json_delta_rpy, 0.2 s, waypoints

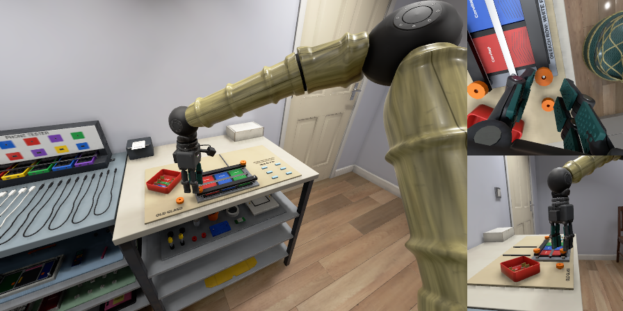R 629 114 82, 0 0 -100, -99 15 0, 40. Camera 140 -5 474, 87 -4 -50, -5 -100 0

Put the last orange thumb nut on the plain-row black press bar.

{"arm": {"position": {"x": -4.2, "y": 14.8, "z": 0.0}, "rotation": {"roll": 0.0, "pitch": 0.0, "yaw": 21.5}}}
